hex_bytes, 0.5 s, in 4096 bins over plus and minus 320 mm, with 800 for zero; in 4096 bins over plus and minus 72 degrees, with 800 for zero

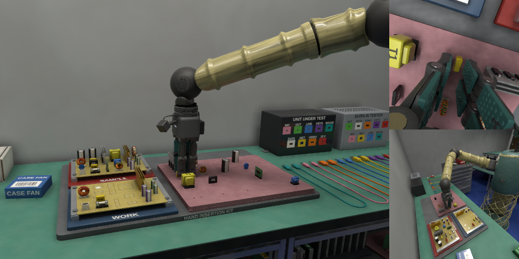R -19 305 837, 0 100 0, -35 0 94, 18. Camera 359, 1 23 97, 100 -3 0

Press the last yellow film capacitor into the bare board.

7FA80480F800800800FFF
